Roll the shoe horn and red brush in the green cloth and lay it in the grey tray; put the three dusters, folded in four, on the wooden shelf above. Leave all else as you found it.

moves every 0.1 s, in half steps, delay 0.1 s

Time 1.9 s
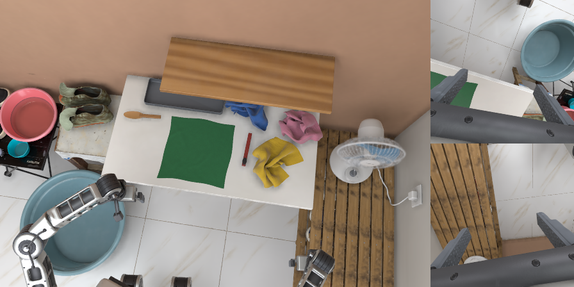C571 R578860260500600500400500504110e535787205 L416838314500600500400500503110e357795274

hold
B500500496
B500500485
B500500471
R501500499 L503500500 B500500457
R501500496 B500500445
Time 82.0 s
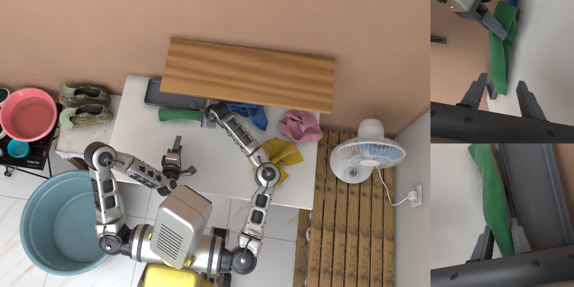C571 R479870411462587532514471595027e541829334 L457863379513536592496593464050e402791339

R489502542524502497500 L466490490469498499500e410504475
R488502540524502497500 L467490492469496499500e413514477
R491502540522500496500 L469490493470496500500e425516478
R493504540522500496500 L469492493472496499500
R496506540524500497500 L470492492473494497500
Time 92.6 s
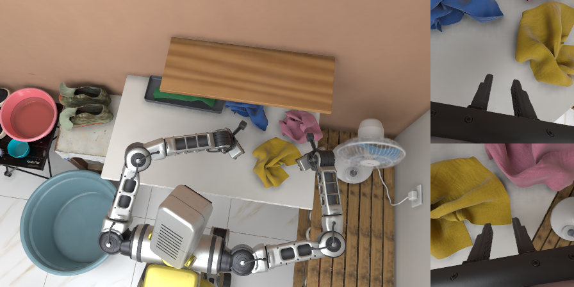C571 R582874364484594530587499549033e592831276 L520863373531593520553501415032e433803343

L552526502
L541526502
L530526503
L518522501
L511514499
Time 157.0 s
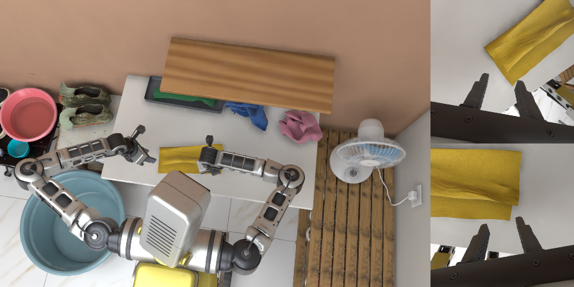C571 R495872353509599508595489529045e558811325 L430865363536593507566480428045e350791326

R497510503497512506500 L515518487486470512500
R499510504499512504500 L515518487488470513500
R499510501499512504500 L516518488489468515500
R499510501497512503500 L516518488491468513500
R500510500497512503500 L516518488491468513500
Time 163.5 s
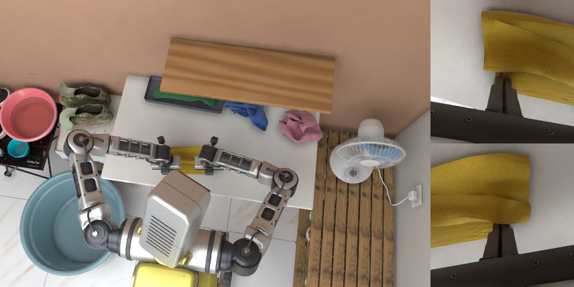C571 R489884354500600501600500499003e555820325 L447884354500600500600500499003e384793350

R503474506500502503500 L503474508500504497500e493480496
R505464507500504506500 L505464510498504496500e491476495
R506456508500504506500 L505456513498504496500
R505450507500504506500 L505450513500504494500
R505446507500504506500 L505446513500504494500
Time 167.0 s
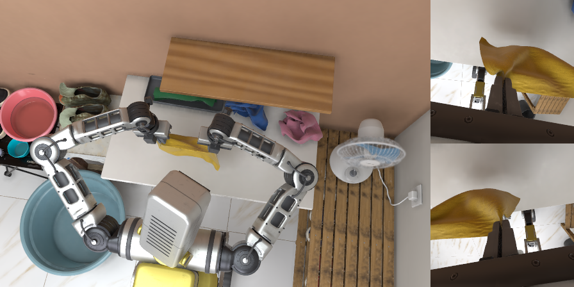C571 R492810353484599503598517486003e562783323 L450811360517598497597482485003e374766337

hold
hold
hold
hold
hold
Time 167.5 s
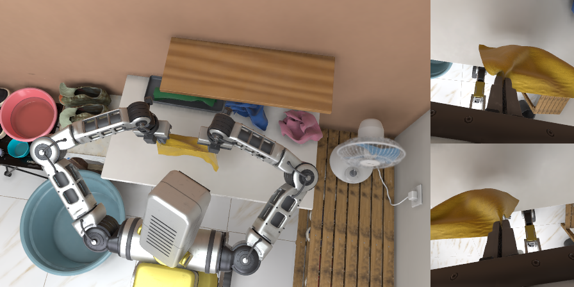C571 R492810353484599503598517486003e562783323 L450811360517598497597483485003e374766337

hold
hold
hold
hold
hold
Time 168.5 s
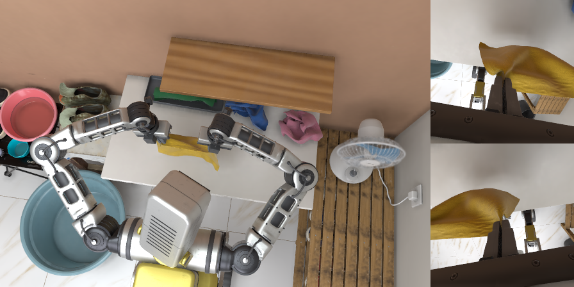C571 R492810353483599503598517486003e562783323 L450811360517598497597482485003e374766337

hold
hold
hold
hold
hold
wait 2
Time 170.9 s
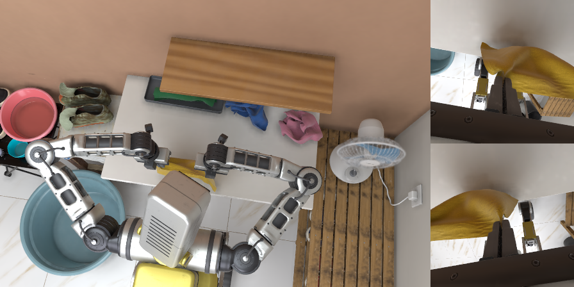C571 R490828337486599502598514486003e566790321 L448828343514599497598486485003e369769336

R508520545503500500500 L506520546503500500500
R508520551506502500500 L507520549503500500500
R508520548 L508520548506500500500
R506522544504500498500 L506522544506500500500
R506522541506500500500 L506524541506500500500
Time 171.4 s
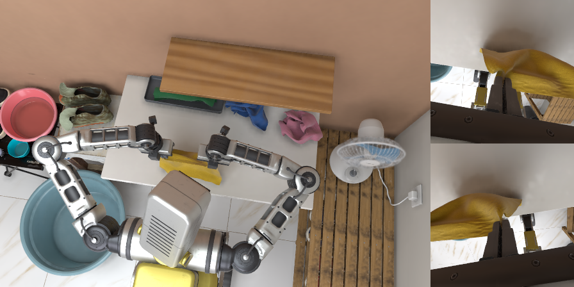C571 R492834349487599505598514485003e565794321 L450834355514599501598486485003e372773339

R506522541507500498500 L506524541507500498500e512504508
R508524539507500498500 L505522539507500498500
R506524538507500498500 L506522538507500498500
R505524537508502500500 L506526538507500498500
R506526538508502500500 L506526538508500500500
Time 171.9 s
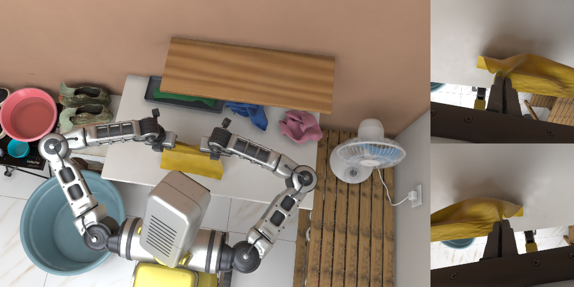C571 R493840359488599510598513486003e564797323 L451840366515599506598486484003e375775342

R506526538508500500500 L506526538508498500500
R506526538507500498500 L506526538507498498500
R505526537507500498500 L505526537507500498500
R505528537508500500500 L506526535510500498500
R506528535508502500500 L506528535510500498500
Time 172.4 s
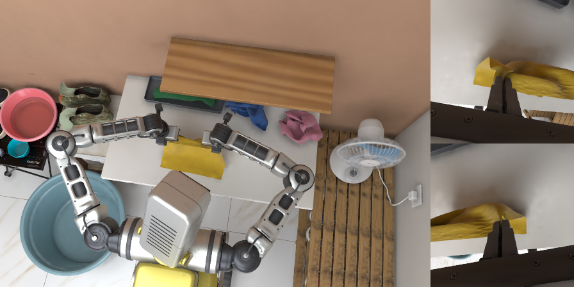C571 R495847370489598517598513487003e563801324 L453847376516598513598486484003e378779345

R506528535508502500500 L506528535510500498500
R506528535510500498500 L506528535507500498500
R506526535510500498500 L506526535507498498500
R506526535508500500500 L506528535508498500500
R505528537508500500500 L506528535510500498500
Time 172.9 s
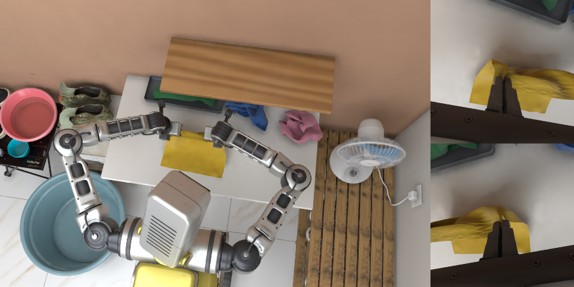C571 R496855379490596525598513487003e561804324 L454855385517596520598486483003e381783347

R504526534507502498500 L504526534508500497500
R503524530507502498500 L504522531507500498500
R504520525506500500500 L504520525506500500500
R504514520506500500500 L504516520506500500500e512504505
R502508513 L502510513e509496502
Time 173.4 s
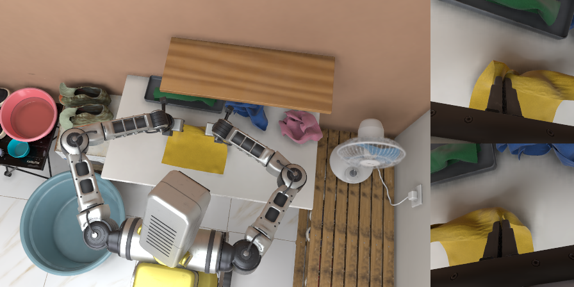C571 R498861388491595531598513487003e559808326 L456862394518595527598486483003e384787349

R502506507 L500504508e504498501
Le500502500
Re499496501
hold
hold
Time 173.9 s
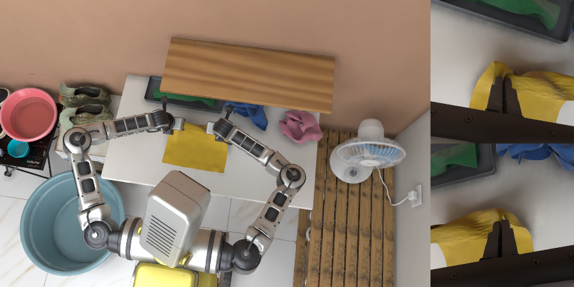C571 R498863390491594532598513487003e558808326 L456863396518594528597486482003e385787350

hold
R499502499 L500502497
R498504496 L498504496
R498508490497502500500 L498508493499500501500
R498512487496502499500 L498512490496502504500
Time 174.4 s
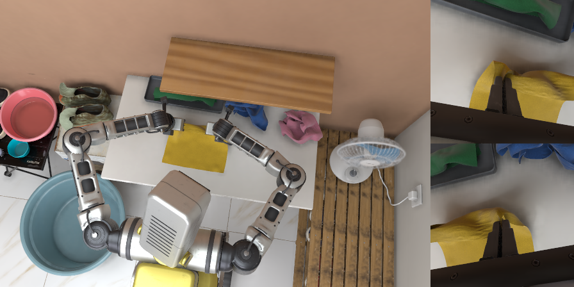C571 R498863389491594532598513487003e558808326 L456864395518594528598486483003e385787350

R496516483494502497500 L498516485495502506500
R496520478491502498500 L498518482495502506500
R494520473491502498500 L496520478493502505500
R494520471491502498500 L496520475493502505500
R496518469491502498500 L496520472493502505500
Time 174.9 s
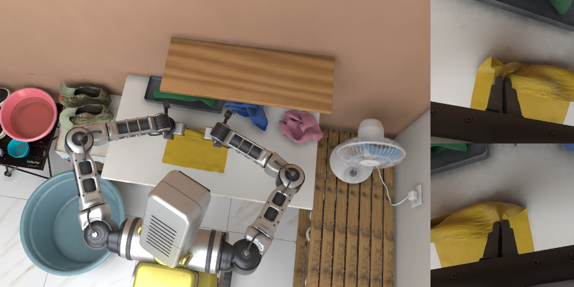C571 R497869382494596526598510484003e558810326 L455869390514597522598490481003e386789351

R496518469490500499500 L494518471493500505500
R496518469490500499500 L494516468492500506500
R496516466491500498500 L494516468490500505500
R496514466491500498500 L496516466492500503500
R496514466493500499500 L494514465492500503500
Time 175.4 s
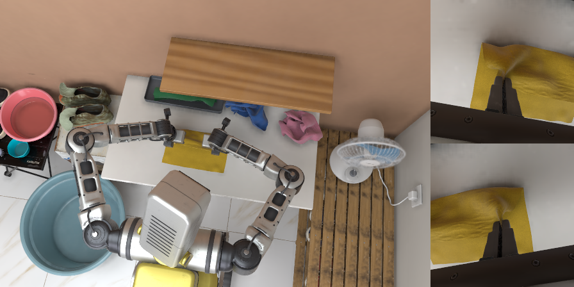C571 R495873375496598518598507483003e558812325 L454873382510598516598493482003e386790351

R494514465492500500500 L494512465493500505500
R494514465490500499500 L494514465493500505500
R496514466490500499500 L496514466492500503500
R494514465491500498500 L494514465490500505500
R496514466491500498500e499500501 L494514465490500505500
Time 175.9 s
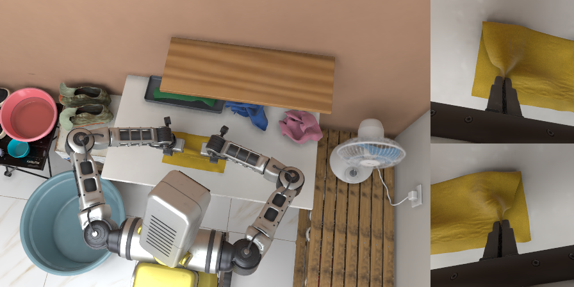C571 R494877364497599510598505483003e558814324 L452877372506600508598495482003e386791351

R494516468491500498500 L496516466492502503500
R494518473491500498500 L496518472493500505500
R496518478491500498500 L496518478493500505500e510504504
R499518483493500499500 L498518485496500504500e510502504
R498516487496500499500 L499516489496500504500e510506504
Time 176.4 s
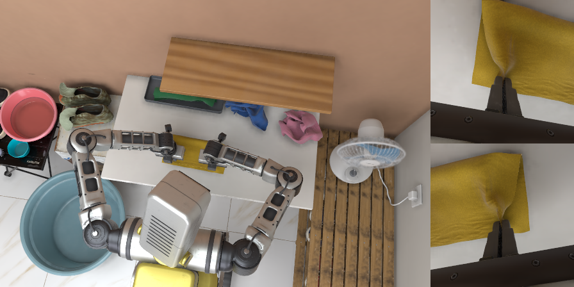C571 R493881358499600503598502483003e558815325 L451881365503600502598498482003e387793351

R500514492497500497500 L500512492e509504502
R498508496 L498508496
hold
hold
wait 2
R504500498500500500510 L497500500500500500510
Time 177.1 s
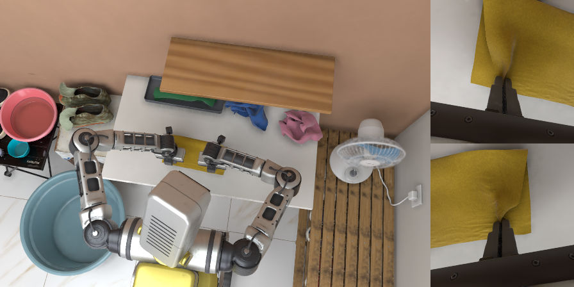C571 R493883356500600501598500483003e557816325 L451883364501600500598499482003e388794352

R507500498500500500514 L494502500500500500514
R508502500 L493502502
R508502500500500500507 L493500502500500500507
R507500498 L490500502
R507500498500500500507 L490500502500500500507
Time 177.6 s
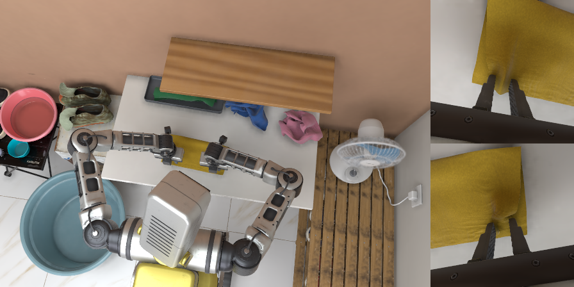C571 R494883356500600501598501483024e558816324 L449884364501600500598499482024e387794351

R508500500 L493500502
R508500500500500500507 L493500502500500500507
R508500500 L493500502
R507500498 L493502502
R504500498 L494502500
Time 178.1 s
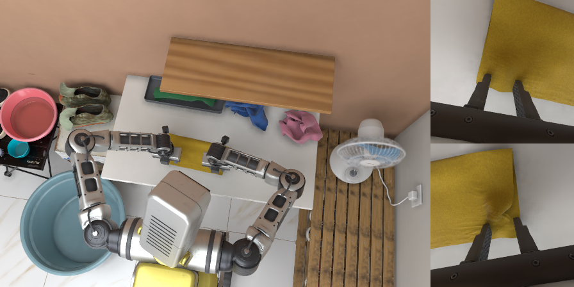C571 R496883356500600501598501483038e560816323 L447884365501600500598499482038e385793351

L497500500
R500498500 L500496500
R500494500 L500492500
R500486500 L500484500
R500482500 L497478500499502499500
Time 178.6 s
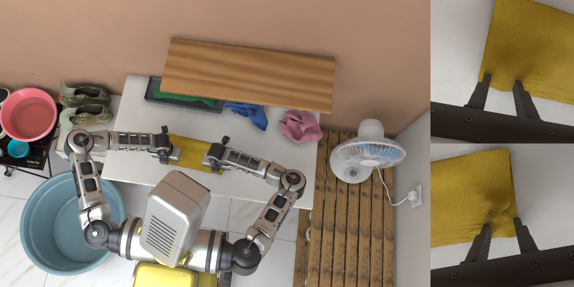C571 R497883356500600501598500483038e560816323 L447882364501600500598499482038e384793350

R500480503499502499500 L494472500498502496500
R500480503 L492470500500502494500
R499482501 L485470502500504492500
R497484503500500500503 L476472503501506490500
R493484507 L463472505502510486500
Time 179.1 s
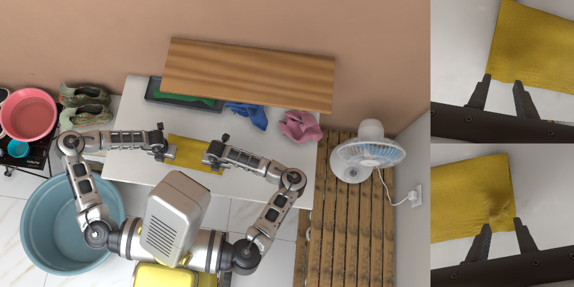C571 R497877356500600500598500482038e560813323 L444875365506600500598494480038e379790348

R488486510500500500506 L454472506503514484503
R478488515 L446474505503516481500
R471490520500500500504 L444476506505518480500
R466490523 L442474507506518481500
R463490523500500500504 L444474506509520481500
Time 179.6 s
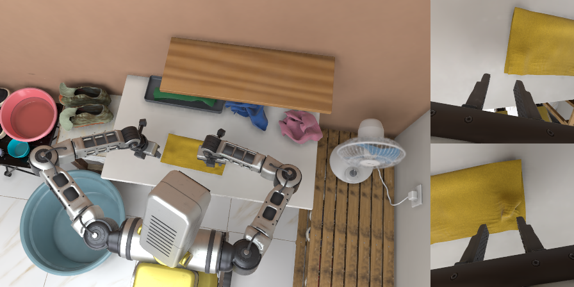C571 R490874361500600500598500482048e554812328 L429867366524597502591478464041e356791332

R463492523 L448474507509522481500
R463496523 L452474505509522484500
R466500523 L458472502511522485500
R468502520500500500503 L463470499512524487500
R470504518 L467470497514526488500
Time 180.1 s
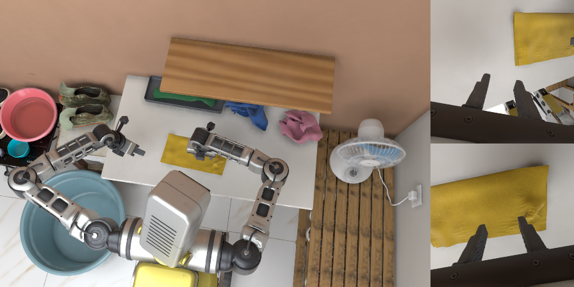C571 R482873366500600500598500482055e546812332 L418860367538592504579470447041e345794319

R470506518 L469470499515528489500
R472510515 L473474497514526491500
R475510513 L479476497512522492500
R483508509 L484484497510516495500
R490504508 L490490499508510497500
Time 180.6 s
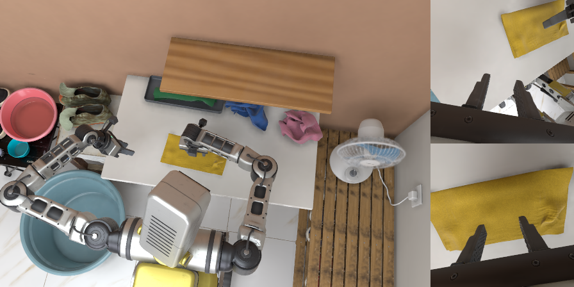C571 R474875370500600500598500482055e537813334 L410853366547588506562472427041e340796308

L497494500504506498500
L500498500
hold
hold
R500504500
R499510501500502500500
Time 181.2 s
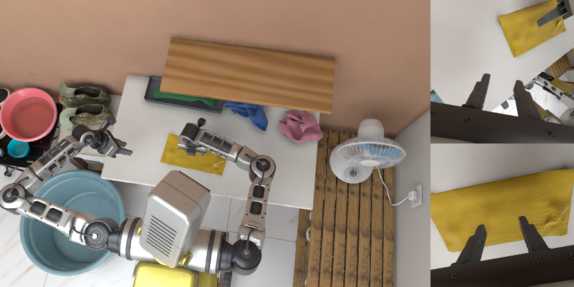C571 R474875371500600500598500482055e535813334 L410852366549587507559473424041e339796306

R499518501500504500500
R499524501500506500500
R500526503
R500526503500504500500
R500520500
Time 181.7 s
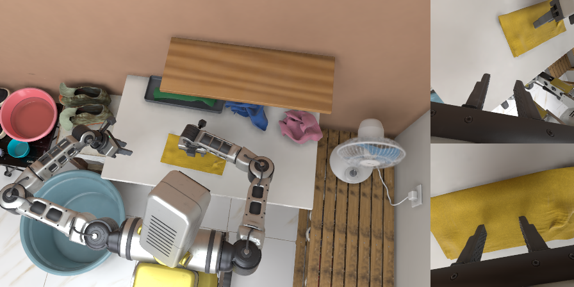C571 R473880371500600500598500478055e534816334 L410852366548587506559473424041e339796306

R499516499
R500510500
R500506500
hold
R500502500
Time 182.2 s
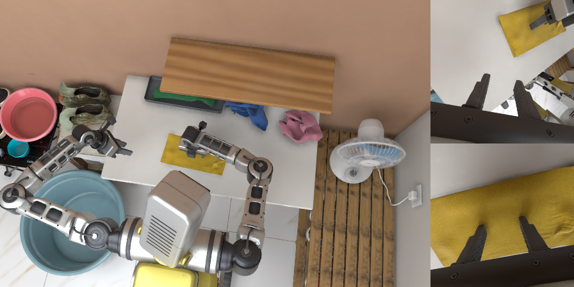C571 R473884371500600500597500477055e534817334 L410852366548587506559473424041e339796306

hold
R500502500500500500497
hold
hold
hold
R500502500500500500496
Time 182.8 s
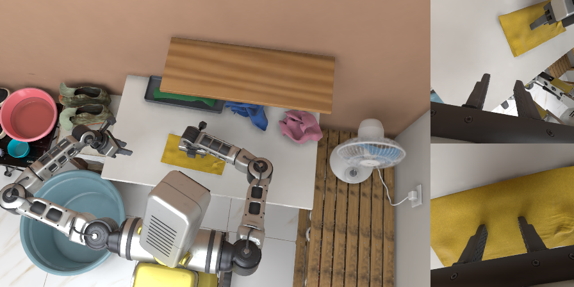C571 R473884371500600500597500477052e534818334 L410852366548587506559473424041e339796306

hold
R500502500500500500496
hold
R500502500500500500496
hold
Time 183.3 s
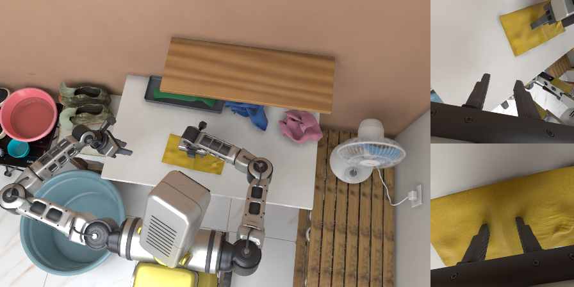C571 R473884371500600500597500477040e534818334 L410852366548587506559473424041e339796306

R500502500500500500496
hold
R500502500500500500497
hold
R500502500500500500497
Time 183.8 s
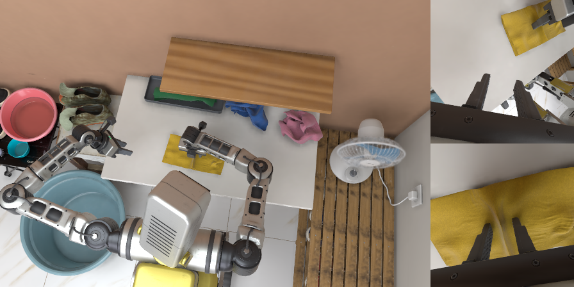C571 R473884371500600500597500477034e534818334 L410852366548587506559473424041e339796306

hold
R500502500500500500497
hold
R501502501500500500496
hold
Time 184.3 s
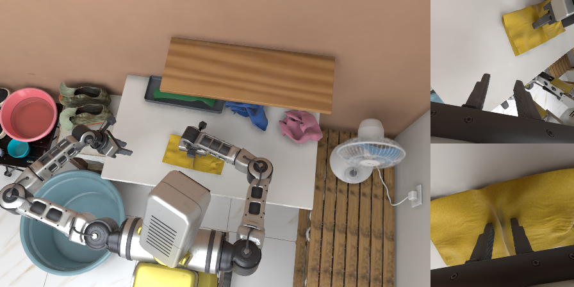C571 R473884371500600500597500478024e534818334 L410852366548587506559473424041e339796306

hold
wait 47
R500502500500500500496
hold
hold
R500502500500500500497
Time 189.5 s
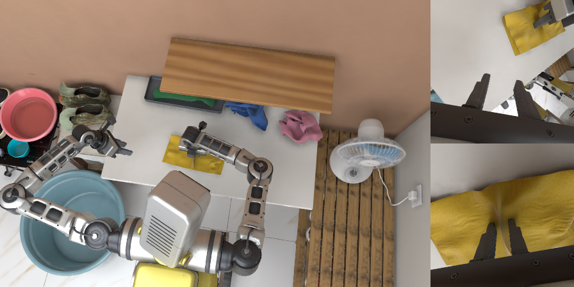C571 R473884371500600500597500477021e534818334 L410852366548587506559473424041e339796306

hold
hold
R500502500500500500497
hold
R500502500500500500496
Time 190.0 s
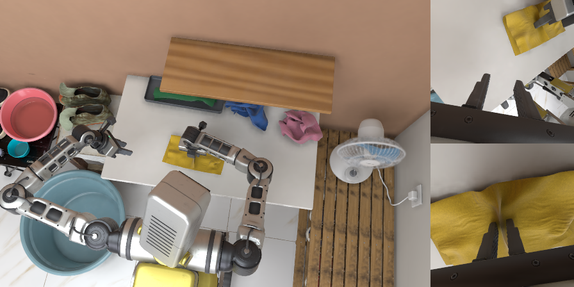C571 R473884371500600500597500478015e534818334 L410852366548587506559473424041e339796306

hold
R500502500500500500497
hold
R500502500500500500497
hold
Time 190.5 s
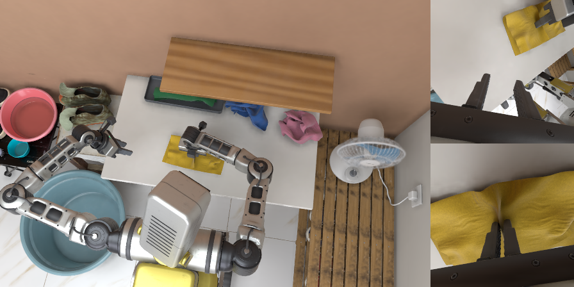C571 R473884371500600500597500477002e534818334 L410852366548587506559473424041e339796306

hold
hold
hold
hold
hold
hold
hold
hold
R500500500500500500507
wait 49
R500500500500500500506
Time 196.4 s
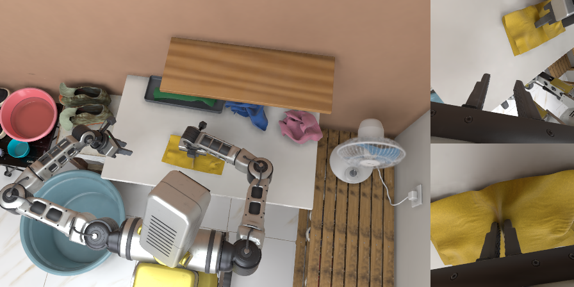C571 R473884371500600500597500478009e534818334 L410852366548587506559473424041e339796306

hold
hold
hold
R500500500500500500506
hold
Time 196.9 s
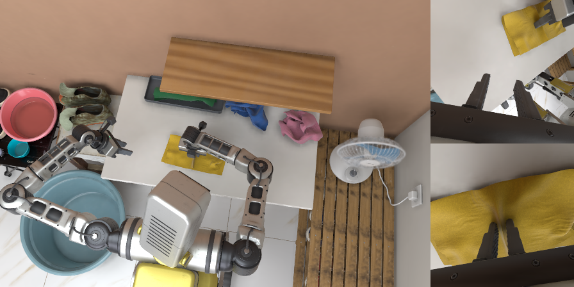C571 R473884371500600500597500478021e534818334 L410852366548587506559473424041e339796306

hold
hold
R500500500500500500507
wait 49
R500500500500500500506
hold
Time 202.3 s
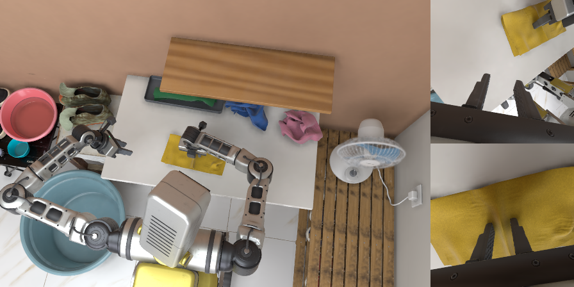C571 R473884371500600500597500478027e534818334 L410852366548587506559473424041e339796306

hold
hold
R500500500500500500506
hold
hold
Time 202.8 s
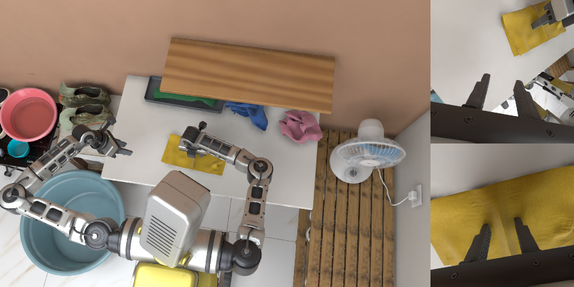C571 R473884371500600500597500478039e534818334 L410852366548587506559473424041e339796306

hold
R500500500500500500507
hold
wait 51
R500496500 L503502500499498501500
R501488499 L506502503497496503500
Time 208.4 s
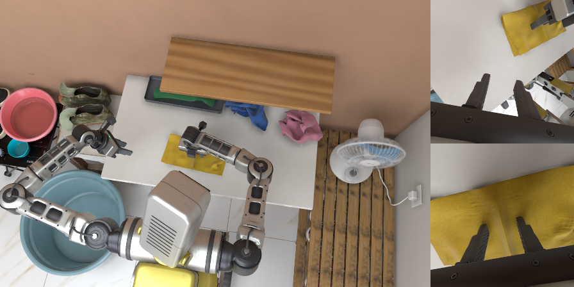C571 R473883371500600500597500478046e534817334 L410852366548587506559473424041e339796306

R503480500 L509504502496494504500
R503476500 L513506504495492506500
R503472500 L517508505493490507500
R508470500 L520510508492486509500
R518468498503498500500 L522512509493484510500e517482532
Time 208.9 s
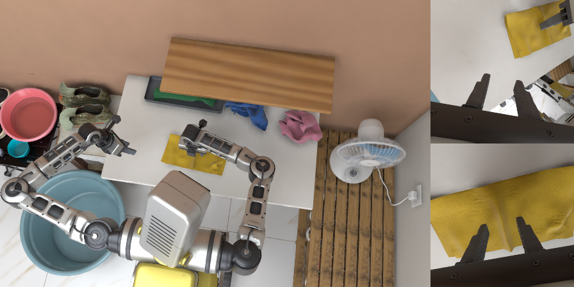C571 R474878371500600500597500478046e535815334 L413854367543590505566473430041e341795310

R531470493504494501500 L524512509493484510503e522484539
R546470491507490501500 L526512507493486510500e523484537
R562472489511488502500 L526516507492486512500e526484540
R574474484511486502500e585480466 L526516510493486510500e526490540
R583470483514482502500 L527514509493486510500
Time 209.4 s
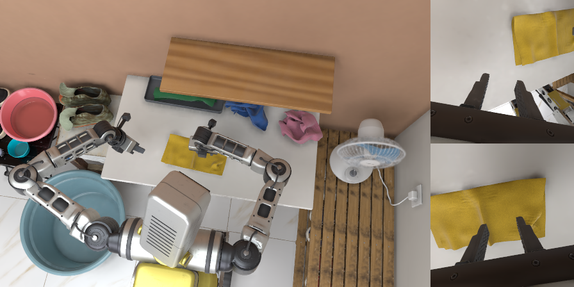C571 R488869369498600509599503487046e552810329 L420858370532595504579476443044e348791323

R585474480514482502500 L526518507493486510500
R584476482516484501500 L527518509495486512500
R581474485516484501500 L527518509496486510500
R577474484514484499500 L529518507496486510500
R573474482514488499500 L530518508496486510500
